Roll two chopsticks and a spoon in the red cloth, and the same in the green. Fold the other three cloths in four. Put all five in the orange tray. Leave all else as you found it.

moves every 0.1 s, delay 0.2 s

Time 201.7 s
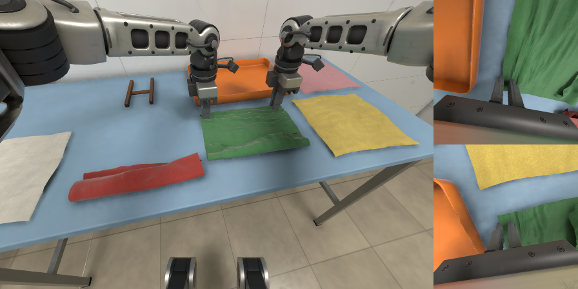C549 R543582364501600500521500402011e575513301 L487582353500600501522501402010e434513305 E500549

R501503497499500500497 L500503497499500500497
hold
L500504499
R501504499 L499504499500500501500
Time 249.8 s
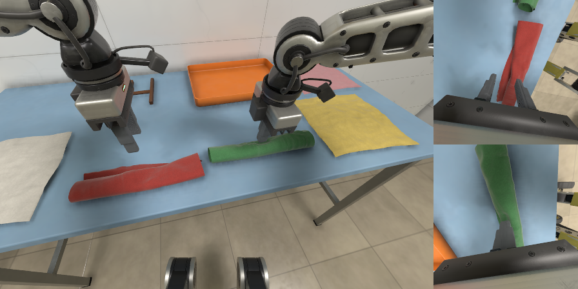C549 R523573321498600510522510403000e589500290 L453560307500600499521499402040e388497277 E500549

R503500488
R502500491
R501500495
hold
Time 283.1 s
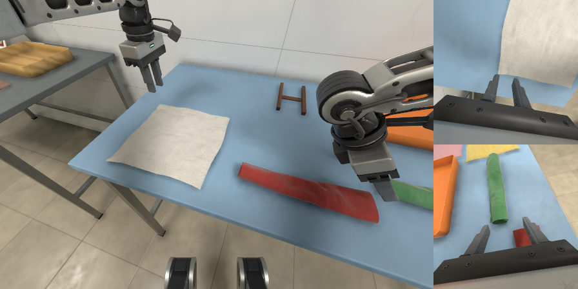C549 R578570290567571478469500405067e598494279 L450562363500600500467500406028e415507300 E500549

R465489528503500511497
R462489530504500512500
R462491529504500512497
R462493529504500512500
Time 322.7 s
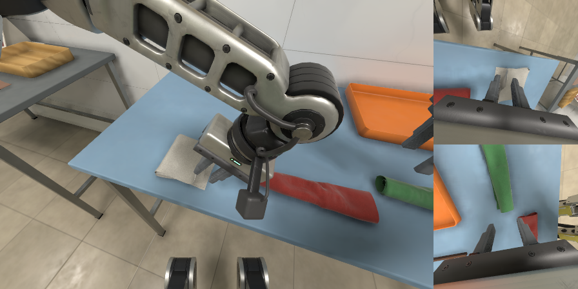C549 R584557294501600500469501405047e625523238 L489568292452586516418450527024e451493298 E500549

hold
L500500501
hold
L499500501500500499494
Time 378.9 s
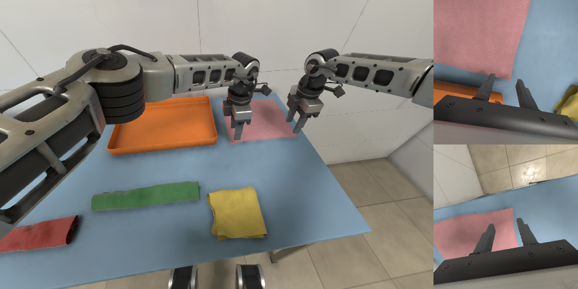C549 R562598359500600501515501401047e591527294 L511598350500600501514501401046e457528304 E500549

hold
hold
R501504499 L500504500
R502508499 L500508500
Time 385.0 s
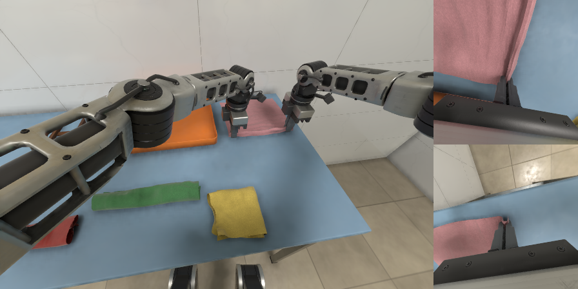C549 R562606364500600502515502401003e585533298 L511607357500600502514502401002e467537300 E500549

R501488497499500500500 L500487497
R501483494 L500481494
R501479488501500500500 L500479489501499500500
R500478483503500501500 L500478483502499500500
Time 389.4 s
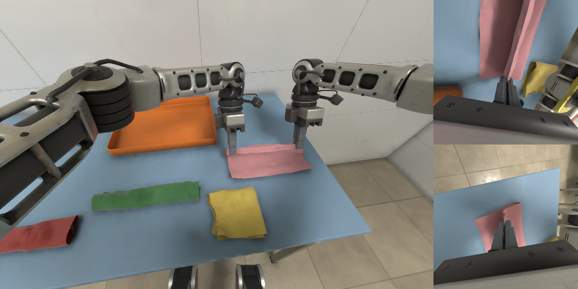C549 R559599335507588454513453412002e585531298 L507599329507589454513453412002e453536304 E500549

R500510506 L499511506
R500507503 L499507503
L499503502
hold
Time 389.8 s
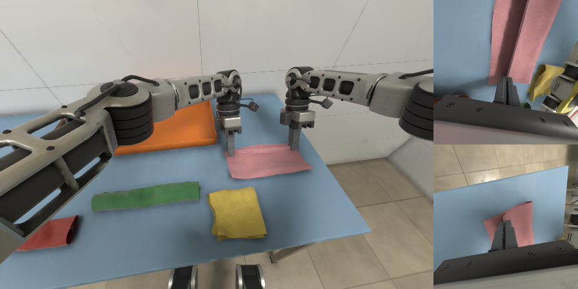C549 R558604338507588453513453413002e580534300 L507604331507588453513452413002e458539303 E500549

R501500500
hold
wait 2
R501499498500500500510 L500499497500500501510
R501498495500500500524 L501498495500500501524
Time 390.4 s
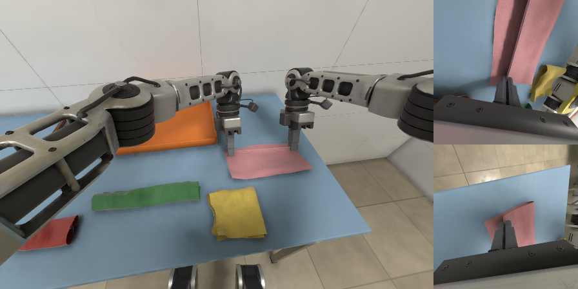C549 R559604338507588453513453413002e580534300 L507604332507588453513453413002e458539303 E500549

R501497494 L501497494500500500500
R500497495 L501497496
R499496500502500500500 L500496500502500500500
R499496504504500501500 L500496504504500500500
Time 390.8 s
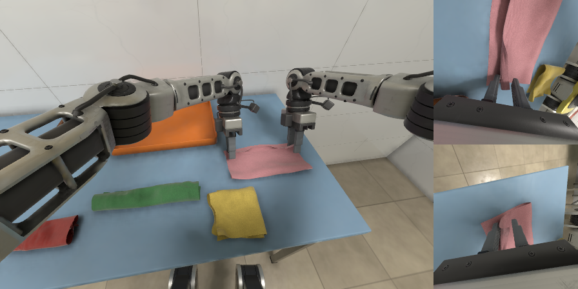C549 R559604336507588454513453413026e582534299 L507603330507588453513453413026e456539303 E500549

R499496510505500501500 L498496510505500501500
R498497514505500501500 L497497514506500501503
R497497515505500501500 L498497514505500501500
R498498512 L498498512503500500500
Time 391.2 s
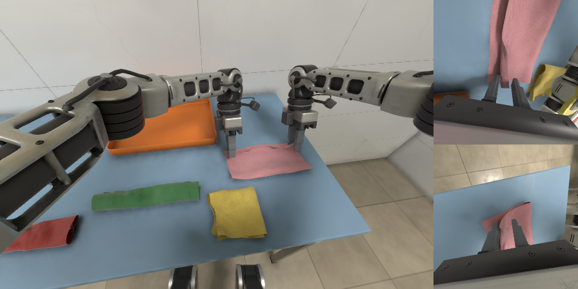C549 R559602338506590458513457410026e584532298 L507602332506590458513457411026e454537304 E500549

R499499507502500500500 L499499506
R500500502
L500500500
hold
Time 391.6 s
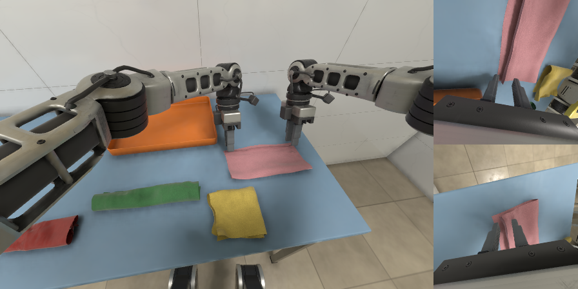C549 R558601343505592462513462409026e582532299 L506601336506592462513462409029e456536304 E500549

hold
R500503501503500500500e504495498 L500503501504500501500
R499506503507500501500 L500506503508500502500
R499508505511500502500 L499507505511500502500
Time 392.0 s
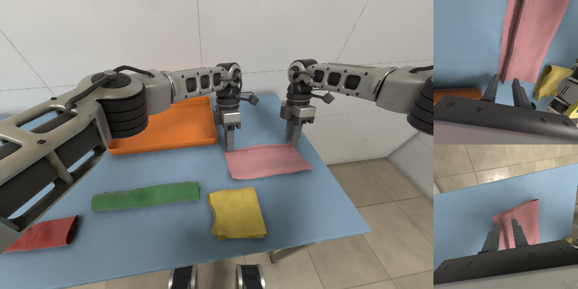C549 R558601343505593463513463408026e582532299 L506601337506593463513462408029e456536304 E500549

R500508507514500502500 L499508507514500502500
R499506508515500502500 L499507508515500502500
R498505508516500503500 L499506508515500502500
R498504509515500503500 L499505509515500502500
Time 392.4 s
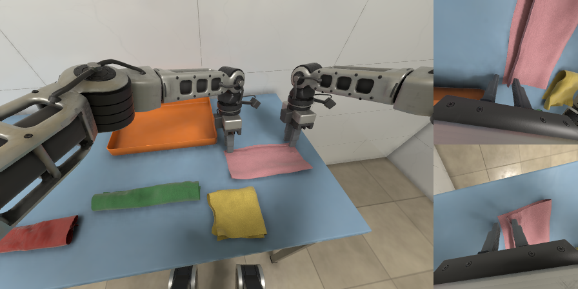C549 R558604345503598480514479403026e588530296 L506604339503598480514480403029e451533305 E500549

R499503510513500502500 L499504510513500501500
R498502511509500501500 L498502511509500501500
R498501511505500501500 L498500512505500501500
R499500510 L499499510
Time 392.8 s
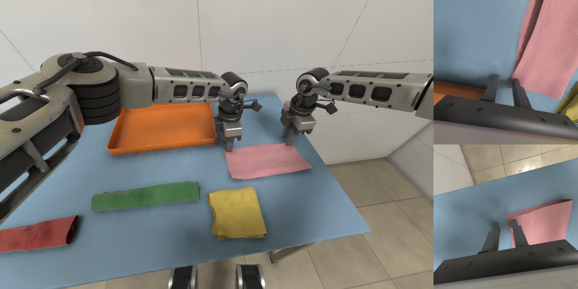C549 R557606349500600500514500401026e594529292 L505606343500600500514500401029e446530306 E500549

R499498507500500500500 L499498507
R499487504498500500500 L499487504498500500500
R500476501498500500500 L500476501
R500474499498500499500 L500473499498500499500
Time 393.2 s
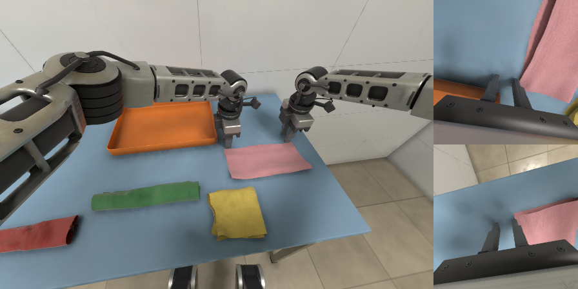C549 R556605353499600502515502401026e593530293 L504605347500600502514502401029e447530306 E500549

R500479498 L500478498
R500488499499500500500 L500488499499500500500
hold
L500500500
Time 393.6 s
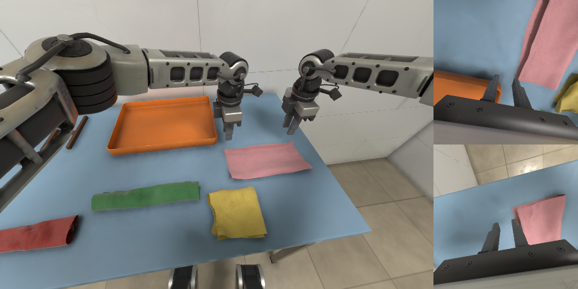C549 R556595353500600500514500401026e594525293 L504595346500600500514500401029e446525306 E500549

hold
R500500500500499500504 L499499499
R501498499500496500500 L496496497
R501496498500492500503 L492491494
R501494497500488500500 L487486490
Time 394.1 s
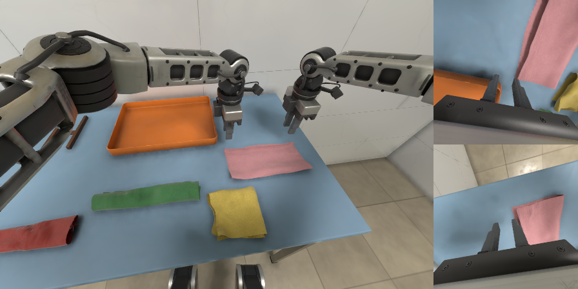C549 R556595353500600500515500401031e593525293 L504594346500600500514500401029e446524306 E500549

R501493496500485500503 L483483487e475483499
R502492495500484500500 L480483485e473483498
R502493495500483500504 L479485485e474485497
R502496495500483500500 L477488484
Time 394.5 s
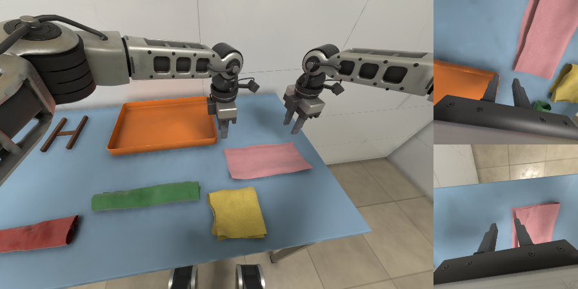C549 R557593351500600500531500405037e595524292 L499589342500600500514500401029e438519306 E500549

R502498495500484500500 L475491484
R501499494500484500500 L473493483
R502500493500483500500 L472494482
R502501492500483500500 L470496480
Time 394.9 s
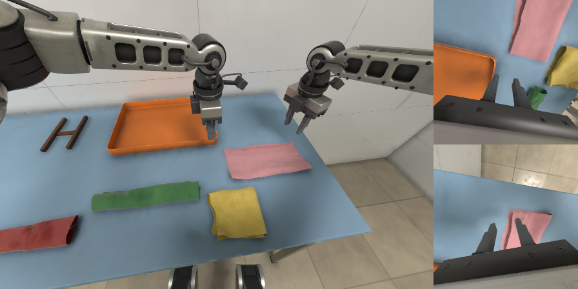C549 R558590349500600500556500417041e598523290 L488583335500600500515500401029e422513303 E500549

R502501491500484500504 L468496480
R501501491500484500500 L466496479
R501501491500483500500 L465497479
R501502491500483500500 L463497478
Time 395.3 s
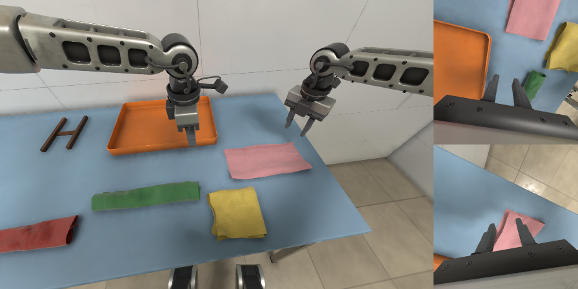C549 R559591346500600500573500431045e600523288 L476581327500600500514500401029e411511299 E500549

R502502491500484500500e504497496 L462497478e464496475
R501502491500484499500 L461498478
R501502491500483500503 L460498478
R502502492499483500500 L459499478
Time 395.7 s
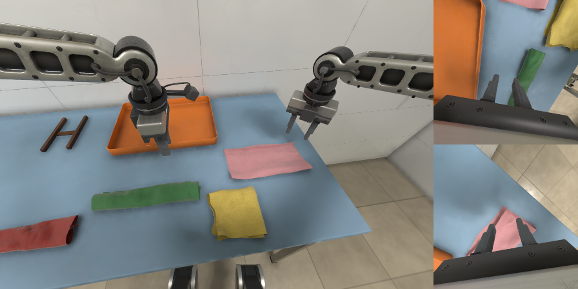C549 R559591342500600500587500452045e602523285 L461580318500600500515500401029e395510290 E500549

R502502494499484500500 L460500479
R501503494500486500500 L459501479
R501504494500488501500 L457501479
R501505494500489501500 L456501478
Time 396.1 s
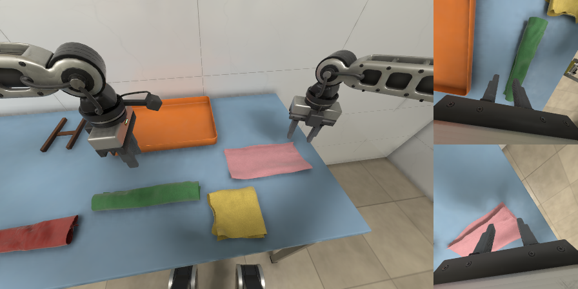C549 R560592339500600500597500475048e604523284 L443580309501600500515500401029e380512275 E500549

R500506495500489501500 L456501478
R500507496500489501500 L455502478
R501507496500489501500 L453503478
R501507496500489501500 L452504477
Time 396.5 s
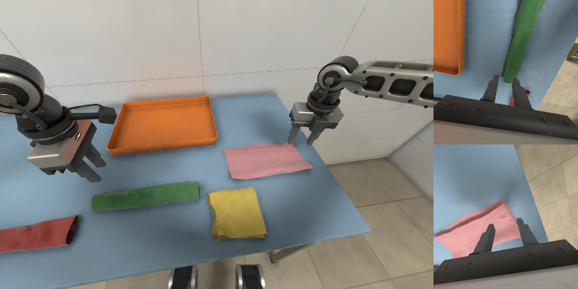C549 R560594336499600500600501492048e606524282 L425580299501600500514500401029e368519254 E500549

R500507496500489501500 L454504477
R500506498500491501500 L463504481e502519457
R500505499500494500500 L473502487e504516473
R501503500500497500500 L486501494
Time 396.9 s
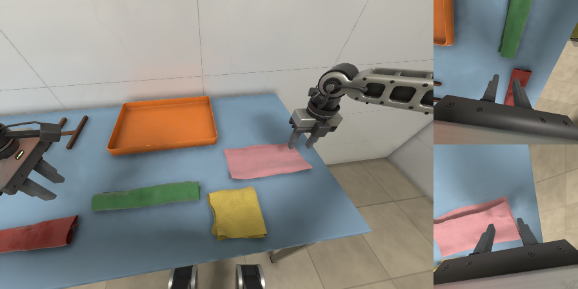C549 R560597335497600499600503509048e607526281 L405581290501600500514500401029e365529229 E500549

hold
R500500500
hold
hold
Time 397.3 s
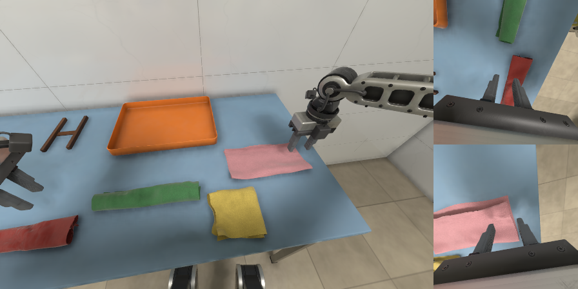C549 R560599334497600499599503515048e607526281 L397582286500600500514500401029e366533221 E500549

hold
R500504499
R500508498500499500500
R499512498500497500500
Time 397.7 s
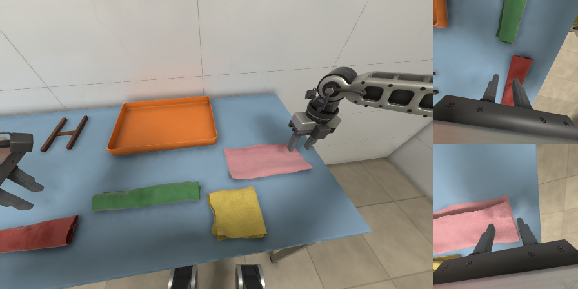C549 R560599334497600499599503515048e607527281 L397582286500600500515500401029e366533222 E500549

R499513498500497500500
R500512499
R500510500
R500507500
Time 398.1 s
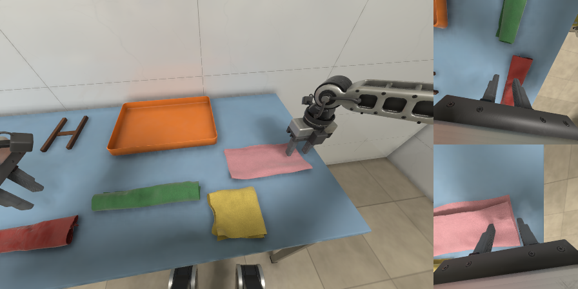C549 R560604333497600499598503518048e606528281 L397582286500600500515500401029e366533222 E500549

R500504500
hold
hold
hold
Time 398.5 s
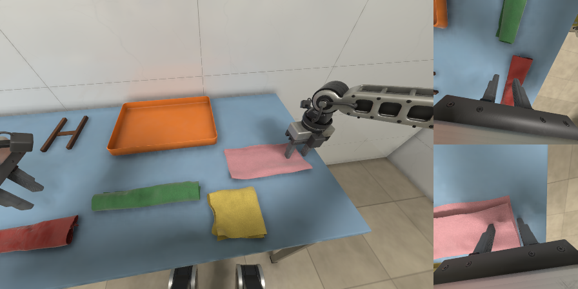C549 R560607333497600499598503518048e606529281 L397582286500600500515500401029e366533222 E500549

R500500500
R500501500
hold
R500501500
R500501500
R500502500
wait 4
R499502500500500500496
R498502500
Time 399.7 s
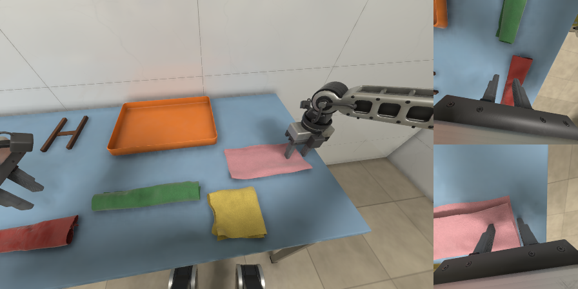C549 R560607334497600499598503518047e606530282 L397582286500600500515500401029e366533222 E500549

R498501499500500500495
R498501499
R498502499500500500496
R497502499
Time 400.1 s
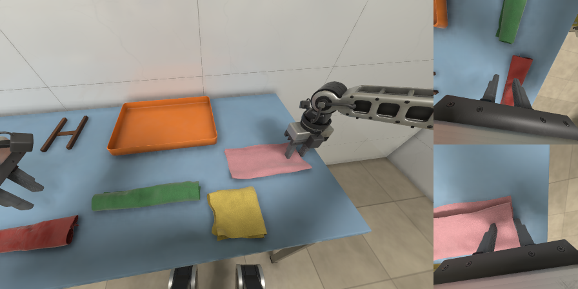C549 R559607333497600500598503517039e606530282 L397582286500600500515500401029e366533222 E500549

R497502499500499500496
R497502499
R498503499500500500496
R498503499
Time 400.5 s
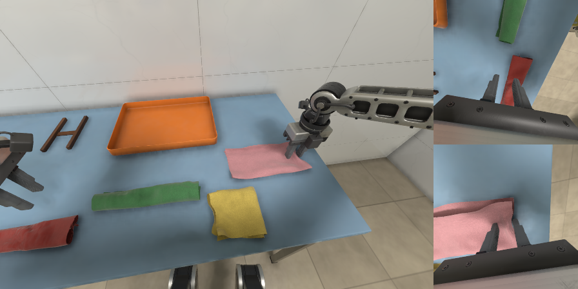C549 R558607333497600500598503518030e605530282 L397582286500600500515500401029e366533222 E500549

R498503499499500500496
R497502499
hold
hold
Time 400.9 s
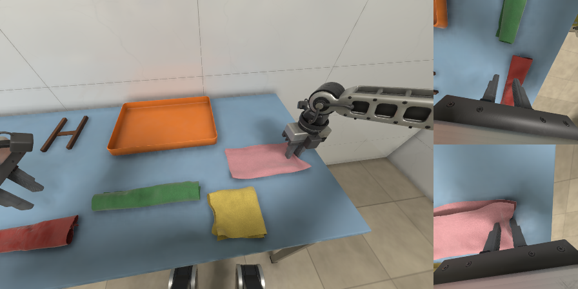C549 R557607333497600499598503518022e605530283 L397582286500600500515500401029e366533222 E500549

R499503500
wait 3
R499502499500500500496
R498503499
R498503499500500499495
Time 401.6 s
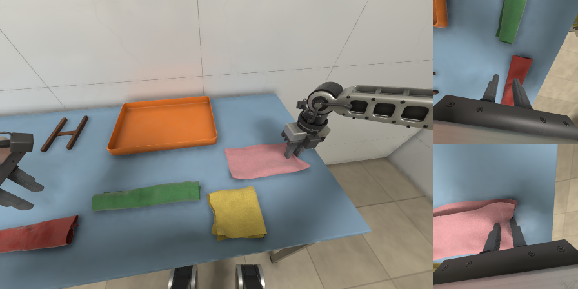C549 R557607333497600499598503518022e605530283 L397582286500600500515500401029e366533222 E500549

R498503499
R498503499500500500496
R498503499
R498504499500500500497
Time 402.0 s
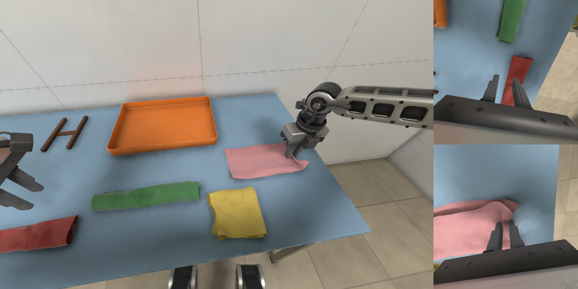C549 R556607333497600500598503518014e605530283 L397582286500600500515500401029e366533222 E500549

R498504499
R497503499499500500497
hold
R498504499500500500497
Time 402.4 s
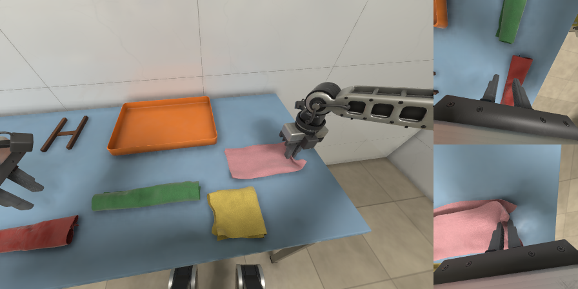C549 R555607333497600500598503518009e604530283 L397582286500600500515500401029e366533222 E500549

R499503499
hold
R500503499
hold
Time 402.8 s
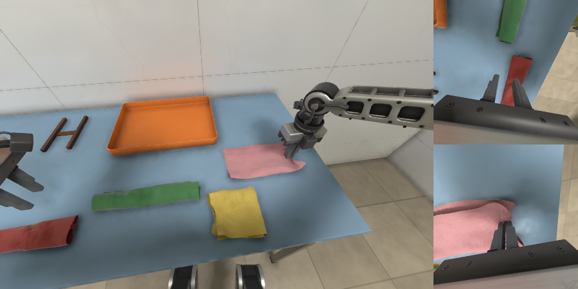C549 R554607333497600500598503518004e604530284 L397582286500600500515500401029e366533222 E500549

R500503499499500500504
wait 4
R500500499500500498500
R500497499501500497500
R499491500501500495500
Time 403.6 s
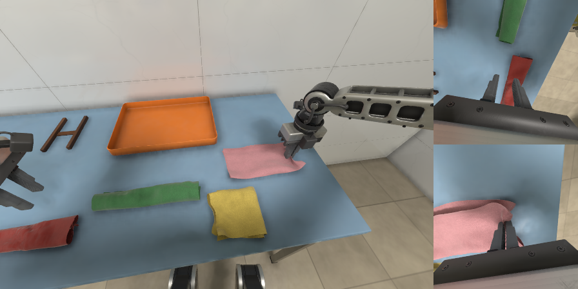C549 R554607333497600499598503518005e604530284 L397582286500600500515500401029e366533222 E500549

R497487500501500494500
R495484500501499493500
R494483499502500492500
R491481498502500492500
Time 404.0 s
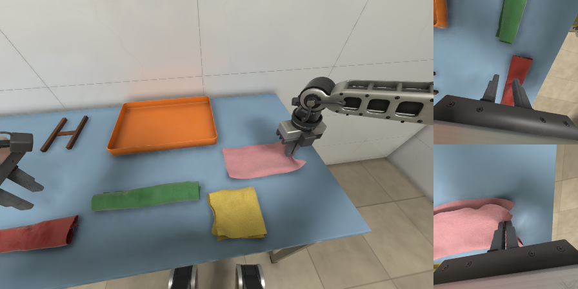C549 R554603332505600501598495518004e603528285 L397582286500600500515500401029e366533222 E500549

R489481498501500492500
R489484498501500493500
R492488499501500495500
R496494499
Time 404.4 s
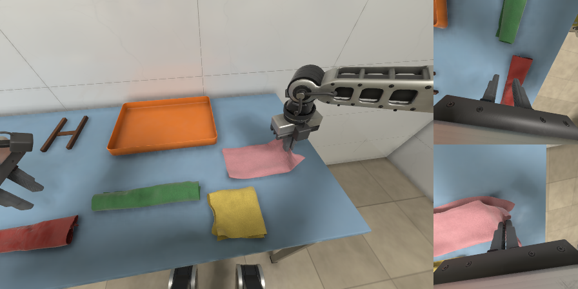C549 R550595332517599503597483518004e598524289 L397582286500600500515500401029e366533222 E500549

hold
hold
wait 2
R493494499500500497500
R484489498501500493500
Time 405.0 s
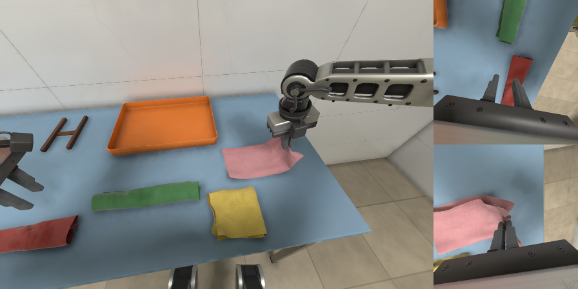C549 R548592331520598504596480518004e596522291 L397582286500600500515500401029e366533222 E500549

R474487497502500490500
R468490495502500488500
R464494494502500487500
R463499494503500487500
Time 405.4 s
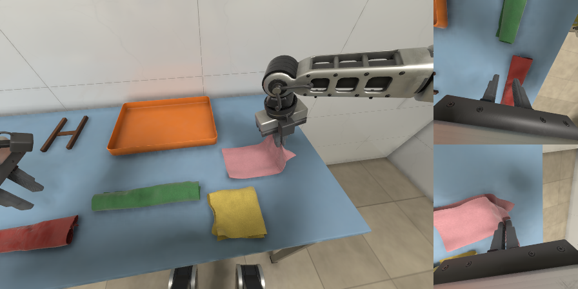C549 R538588330532594506593467517004e584519298 L397582286500600500515500401029e366533222 E500549

R465504494503500488500
R467508495502500489500e449504512
R471514495502500490500e448500508
R475519496502500491500e454502504
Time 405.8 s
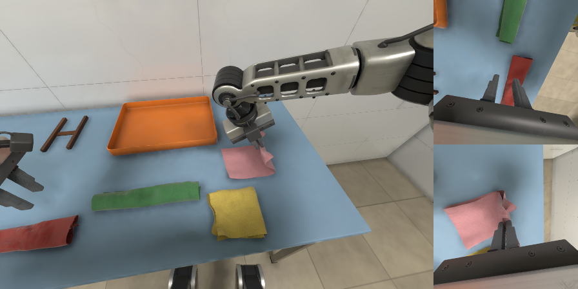C549 R525588328547588509586452516004e568520304 L397582286500600500515500401029e366533222 E500549

R480521497501500494500
R484522497500500497500
R488521498
R491518499
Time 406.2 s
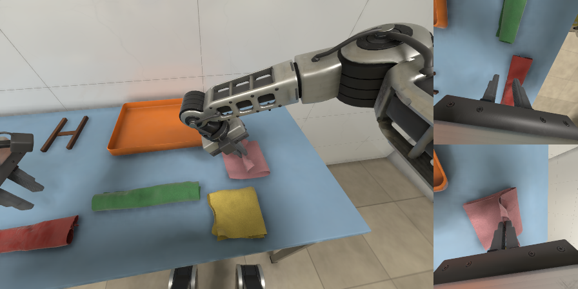C549 R515597326557581510580442514004e549522306 L397582286500600500515500401029e366533222 E500549

R494513499
R497508499
hold
R500501500
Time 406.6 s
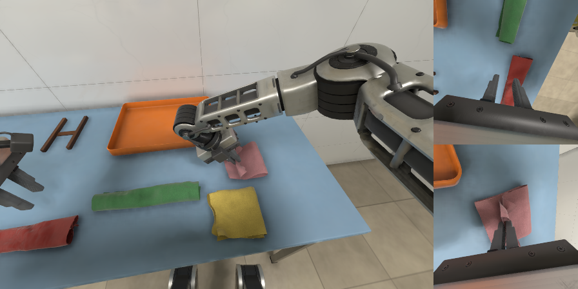C549 R511603326558581510580441515004e543527306 L397582286500600500515500401029e366533222 E500549

hold
hold
R503499501500500499510
R505497501500500499526
R505496501
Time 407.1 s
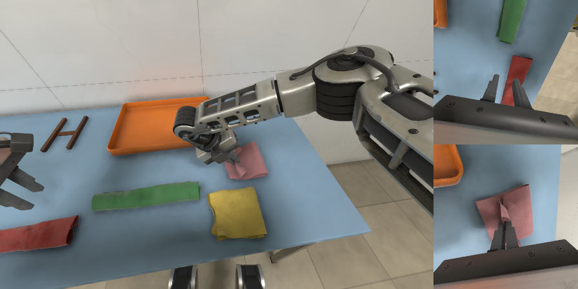C549 R511604325558581510580442515005e543528306 L397582286500600500515500401029e366533222 E500549

R504497500500500501500
R500496500499500504500
R495496500499500508500
R489496499499500509500
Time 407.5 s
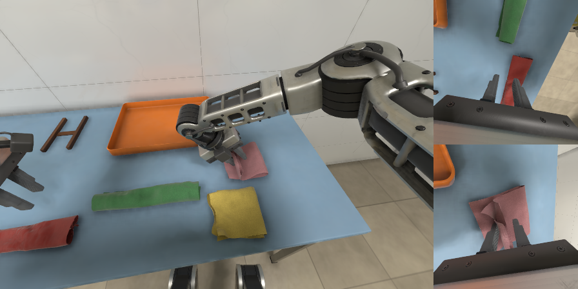C549 R513602326557581510580442515030e545527306 L397582286500600500515500401029e366533222 E500549

R486496498498500509500
R486498498498500507500
R488499498499500505500
hold
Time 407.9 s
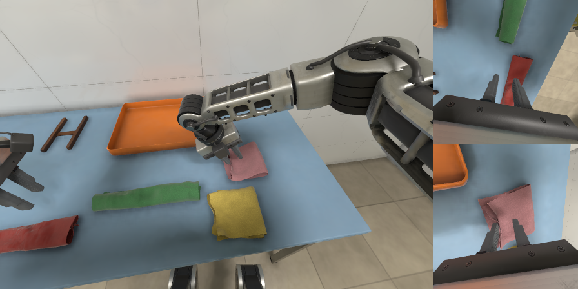C549 R508600325545589508587454516030e548526306 L397582286500600500515500401029e366533222 E500549

R497500499500500501500
hold
R500500500
R500500500500500501500
R500502500499500504500
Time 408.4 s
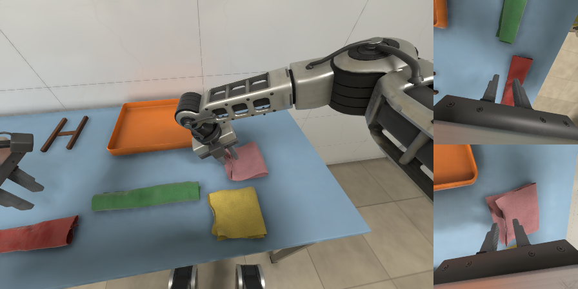C549 R506600325543590508588456516030e548526306 L397582286500600500515500401029e366533222 E500549

R498503500499500507500
R497505500498500511500
R495507500497500514500
R495507499497500515500
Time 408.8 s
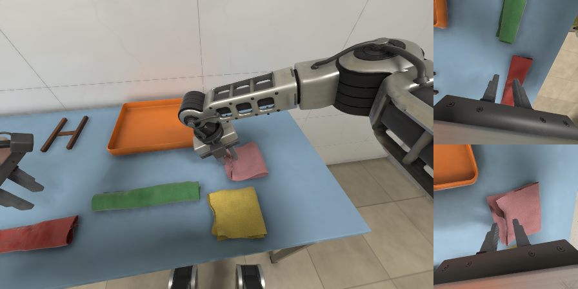C549 R505601325536593507591463517030e553526306 L397582286500600500515500401029e366533222 E500549

R494506499498500515500
R492505499498500515500
R491504499497500515500
R491504498497500513500
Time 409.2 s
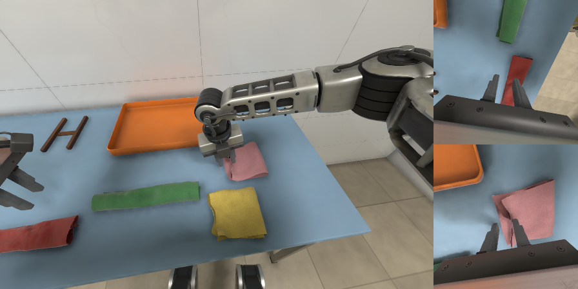C549 R502604325515599503597485518030e562529305 L397582286500600500515500401029e366533222 E500549

R490503498498500511500
R489502498499500506500
R489500499
R490499499
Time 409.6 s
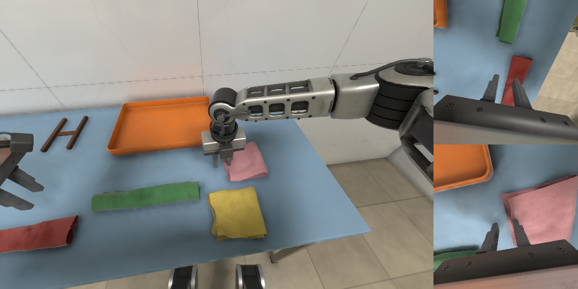C549 R499605324498600500598502518030e567532304 L397582286500600500515500401029e366533222 E500549

R494496499
R499485498500500499500 L500500500
R501475497500500498500
R502473497500500497500
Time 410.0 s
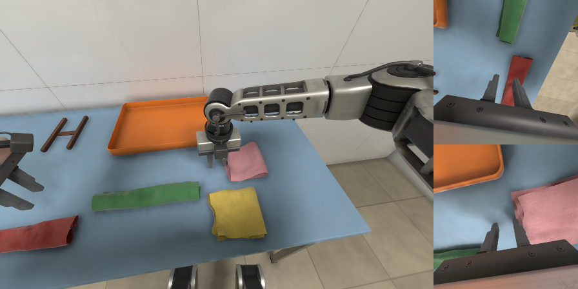C549 R495604323497600500598503518030e564531305 L397582286500600500515500401029e366533222 E500549

R503479498
R502488499
hold
hold
